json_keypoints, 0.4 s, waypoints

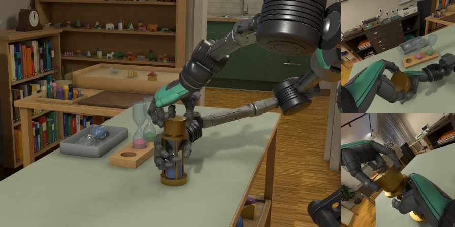R 490 -108 83, -27 94 -19, 96 29 7, 21, tips 17 28 123, 21 81 126, 5 47 125, -13 63 121, -27 74 109. L 499 -139 159, -12 -34 -93, -95 31 1, 50, tips 15 -14 124, 24 -79 125, 7 -79 125, -10 -40 60, -21 -40 54. Base. Camera 522 1044 477, -1 -97 -24, -100 1 1
{"right": {"points": [521.9, -221.3, 106.0, 470.0, -113.9, 81.5, 509.3, -102.1, 84.3], "thumb": [16.7, 28.2, 122.7], "index": [20.6, 81.3, 125.8], "middle": [4.7, 47.5, 124.9], "ring": [-12.6, 62.6, 120.7], "little": [-27.3, 74.0, 109.2]}, "left": {"points": [513.2, -98.1, 270.3, 465.4, -128.4, 158.9, 532.1, -150.2, 158.2], "thumb": [15.0, -13.9, 124.4], "index": [23.8, -79.0, 125.4], "middle": [6.5, -79.3, 125.2], "ring": [-9.8, -40.1, 59.7], "little": [-21.1, -39.9, 54.3]}, "base": [0.0, 0.0, 0.000]}

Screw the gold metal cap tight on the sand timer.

{"right": {"points": [526.9, -220.0, 104.7, 475.3, -113.3, 81.1, 500.6, -104.1, 82.8], "thumb": [16.5, 34.7, 121.6], "index": [20.5, 80.6, 125.8], "middle": [5.2, 35.3, 117.4], "ring": [-12.6, 63.3, 120.8], "little": [-27.0, 74.2, 109.1]}, "left": {"points": [534.5, -111.6, 268.4, 481.3, -119.9, 157.6, 518.9, -161.0, 156.7], "thumb": [16.1, -33.0, 121.4], "index": [22.7, -68.5, 124.2], "middle": [6.3, -68.5, 123.1], "ring": [-10.0, -41.4, 56.6], "little": [-21.2, -41.3, 51.7]}, "base": [0.2, 0.0, 0.000]}
